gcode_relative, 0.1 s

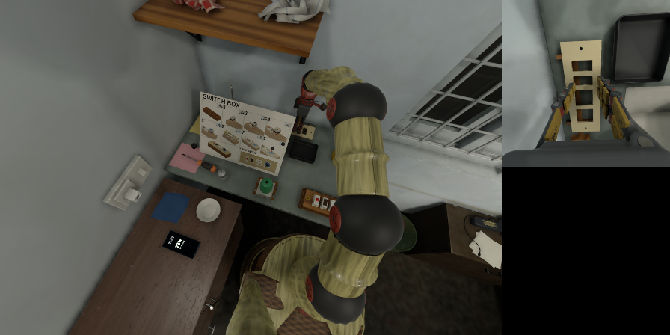R 730 138 51, 0 -1 -100, -100 9 0, 48. Base. Camera 41 210 851, 43 12 -89, 26 -97 0

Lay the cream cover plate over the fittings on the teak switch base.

G91 G1 X2.3 Y0.7 Z0.3 A0.0 B-0.3 C0.0 S87.8
